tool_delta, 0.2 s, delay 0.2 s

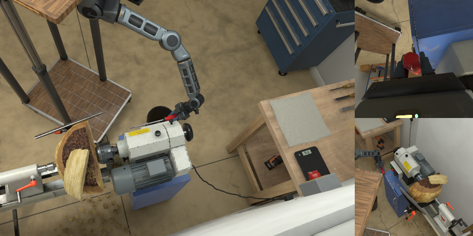R 208 1551 681, -51 85 -15, 29 1 -96, 32. Camera 2394, 14 91 40, 99 -15 0

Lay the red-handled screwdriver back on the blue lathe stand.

R501540530500503499468
